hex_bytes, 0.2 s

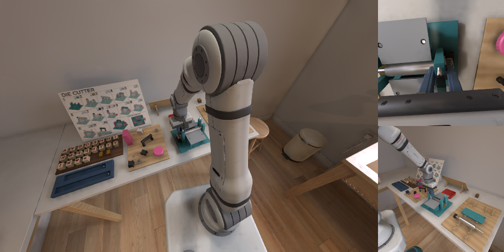R -44 574 462, 0 100 0, -90 0 -43, 22. Base. Camera 657, 0 75 66, 100 0 0

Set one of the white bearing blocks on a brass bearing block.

800800800800800800A9C800800800
